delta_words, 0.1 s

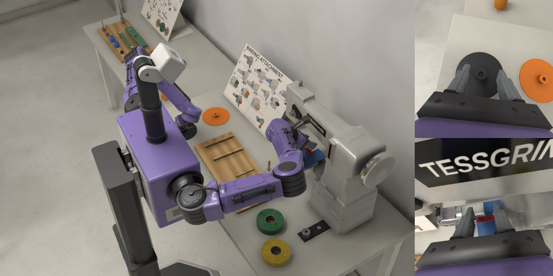R 313 1358 1336, 65 67 36, 49 0 -87, 41. L -216 1557 1703, -28 76 59, 90 0 44, 58. Base. Camera 1627, -4 70 71, 100 6 0

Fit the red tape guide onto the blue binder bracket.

R right 1 down 2 tipaway 0 close 10 L right 0 B500500500
